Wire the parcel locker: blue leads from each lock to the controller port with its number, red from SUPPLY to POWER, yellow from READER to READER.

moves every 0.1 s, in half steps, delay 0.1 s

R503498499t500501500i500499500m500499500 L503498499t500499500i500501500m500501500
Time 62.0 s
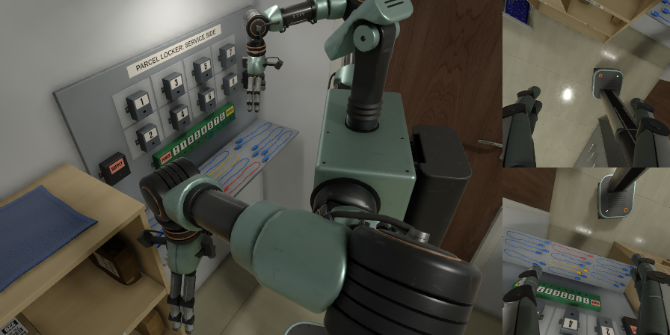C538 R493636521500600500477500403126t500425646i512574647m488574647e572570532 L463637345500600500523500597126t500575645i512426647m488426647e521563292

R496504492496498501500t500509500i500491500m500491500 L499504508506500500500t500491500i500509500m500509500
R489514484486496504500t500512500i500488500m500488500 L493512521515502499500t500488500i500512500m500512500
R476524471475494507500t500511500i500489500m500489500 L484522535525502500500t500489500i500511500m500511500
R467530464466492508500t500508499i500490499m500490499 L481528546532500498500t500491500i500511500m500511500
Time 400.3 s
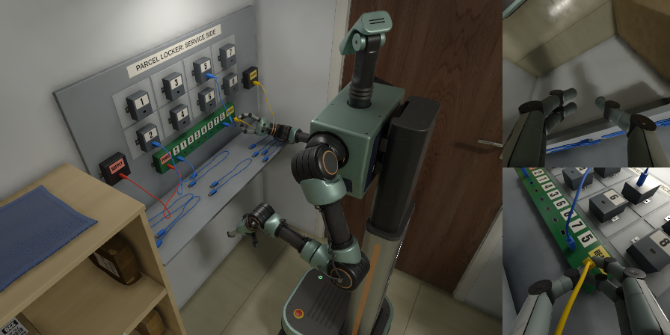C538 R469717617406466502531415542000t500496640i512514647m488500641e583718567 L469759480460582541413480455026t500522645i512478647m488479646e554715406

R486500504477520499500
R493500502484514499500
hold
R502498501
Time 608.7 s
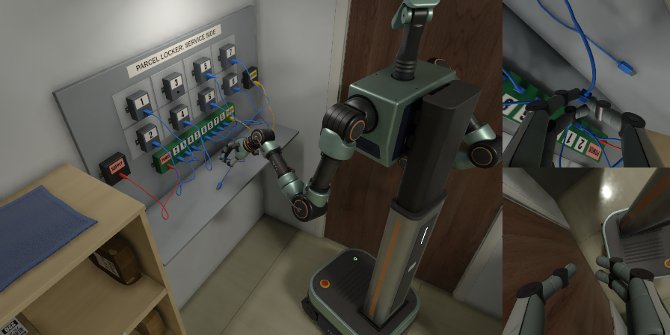C538 R665786540527595485413517453027t500477645i512522647m488521646e688685497 L455722553431564535496546411000t500509644i512484647m488499642e532715469

L464462526492536493500t500486494i500522490
L443464534493530496500t500489495i500520492m500501500
L433472537497522497500i500520491
L436482534500514500500
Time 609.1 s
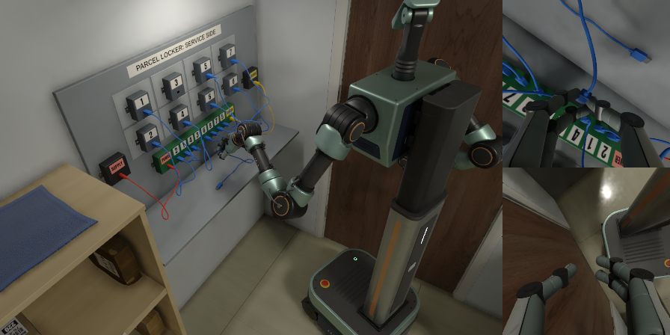C538 R665786540527595485413517453027t500477645i512522647m488521646e688685497 L449715558445569547477541412000t500509644i512484647m488499642e514706465

L454492525502506501500t500487494i500522490m500502499
L470496515t500488494m500501499
L482498509t500489495i500520491
L490498505
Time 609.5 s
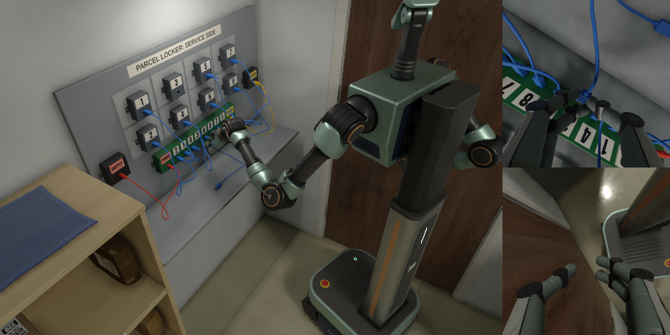C538 R664786541527595485413517453027t500477645i512522647m488521646e688685497 L438713563449569551471542414000t500509644i512484647m488499642e508703472

hold
hold
hold
hold
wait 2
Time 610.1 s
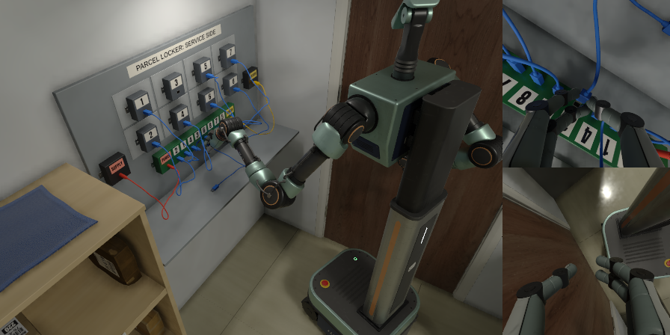C538 R664786541527595485413517453027t500477645i512522647m488521646e688685497 L437713564448569551471542414000t500509644i512484647m488499642e507703473

hold
R504500501 L504498499
hold
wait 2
L494496504497502501500
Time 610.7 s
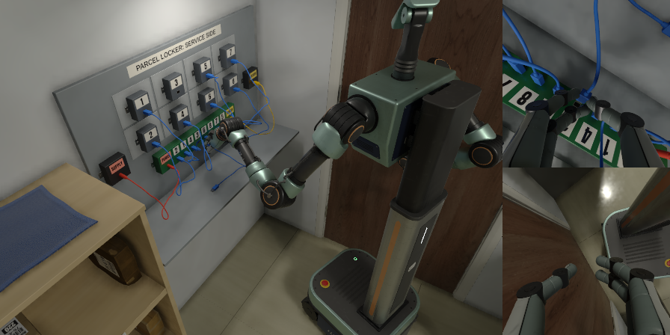C538 R665786541527595485413517453027t500477645i512522647m488521646e688685498 L437713564448569551471542414000t500509644i512484647m488499642e507703473

L489496509497502503500
L486494510
L489496509499502504500
L489494509
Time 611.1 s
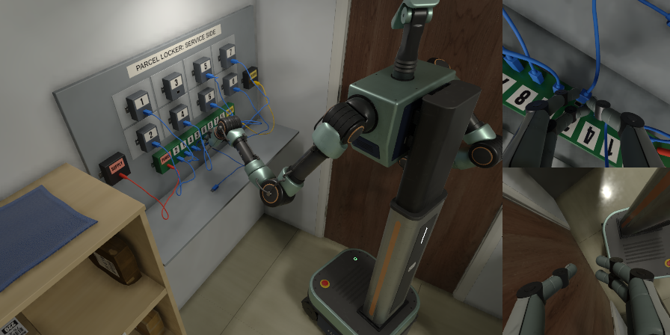C538 R665786541527595485413517453027t500477645i512522647m488521646e688685498 L435712566448569550470540413000t500509644i512484647m488499642e507703476

L491496508499500502500
L492498506
L492500506
L494498506
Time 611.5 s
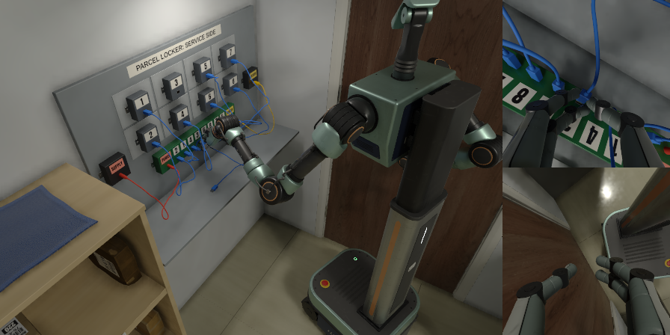C538 R665786541527595485413517453027t500477645i512522647m488521646e688685498 L432712567447569550469539413000t500509644i512484647m488499642e507702479

L494498506t500488494i500522490m500502499
R500500500 Lt500484492i500524489m500504498
Lt500480489i500526487m500507496
Lt500476486i500528485m500509495
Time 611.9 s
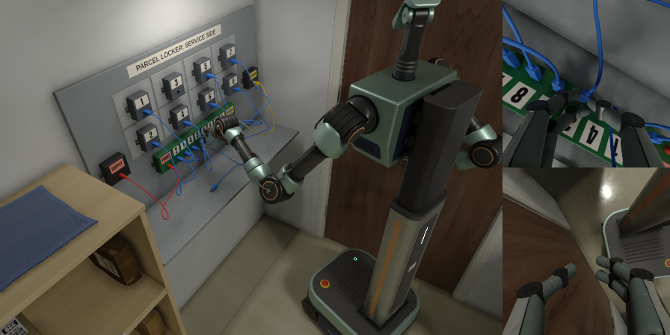C538 R665786540527595485413517453027t500477645i512522647m488521646e688685498 L432712567448569550469539413000t500510644i512485646m488500641e506702480

L494500504t500474484i500531483m500510494
Lt500471482i500533482m500511494
Li500533481m500510494
L496500505i500534481
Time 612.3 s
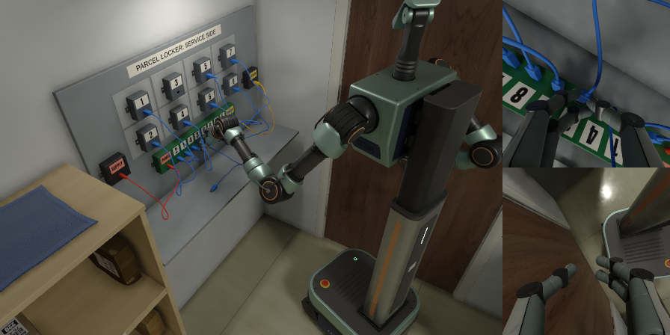C538 R665786540527595485413517453027t500477645i512522647m488521646e688685498 L432712567448569550469539413000t500509644i512485646m488503640e506702480

L502500501
L507500498
L509500497499494502500
L512496495499490504500t500477487i500531484m500506497
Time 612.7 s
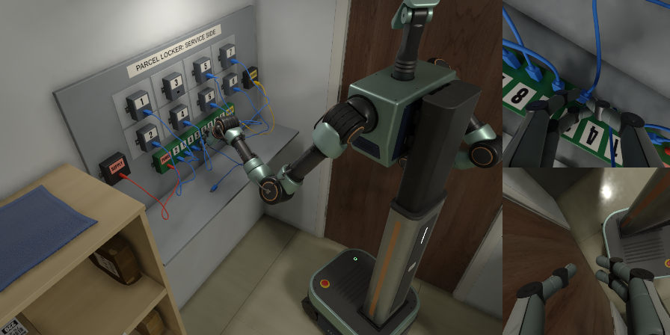C538 R665786541527595485413517453027t500477645i512522647m488521646e688685498 L432713567447569550469539413000t500508644i512485647m488504640e507702479

L511494497498490506500t500482491i500527487m500502499
L507496498497490503500t500488495i500523490m500498501
Lt500490496i500521491m500496502
L500496500499498502500
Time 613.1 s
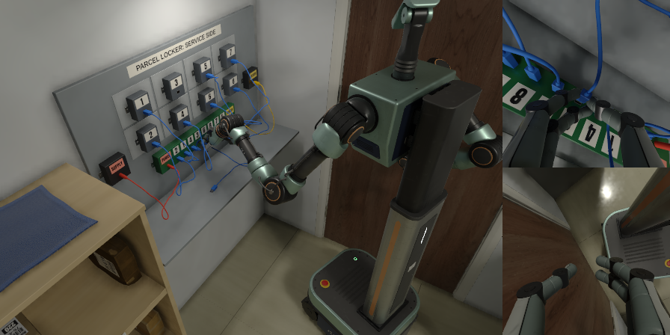C538 R665786541527595485413517453027t500477645i512522647m488521646e688685498 L434712567442568545475537411000t500509644i512485647m488502641e509704481

hold
hold
hold
L499498502
L497498503
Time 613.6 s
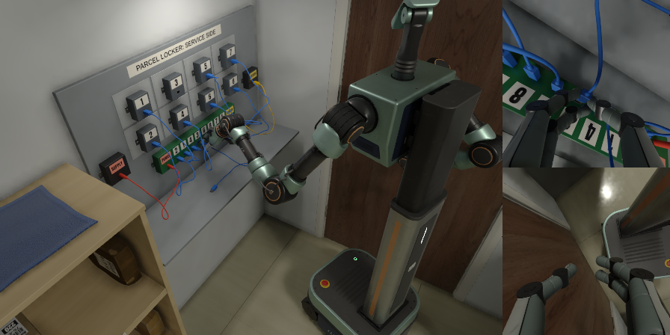C538 R665786541527595485413517453027t500477645i512522647m488521646e688685498 L434712567441568545474537411000t500510645i512485647m488500642e510705481

L494498504
L494498504
L495498503
L495498503t500486493i500522490m500501499
